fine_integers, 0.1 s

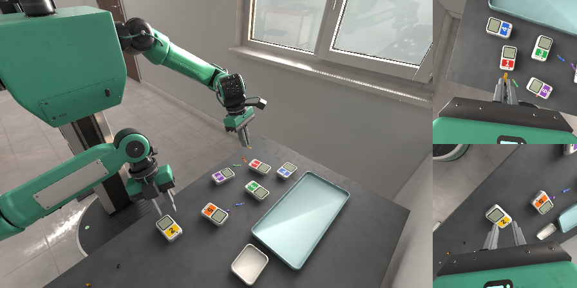R 545 0 73, 34 4 -94, 46 86 20, 30. L 523 362 92, 31 7 -95, 12 -99 -3, 5. Camera 902 -141 589, -57 53 -63, 70 72 -2
54514,42,7287,7220,27208,1835,2970,52316,36239,9196,-30477,-1705,-4834,471

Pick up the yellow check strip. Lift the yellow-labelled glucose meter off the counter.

54108,-541,5963,3429,27688,851,2970,52330,36231,9183,-30474,-1711,-4826,0
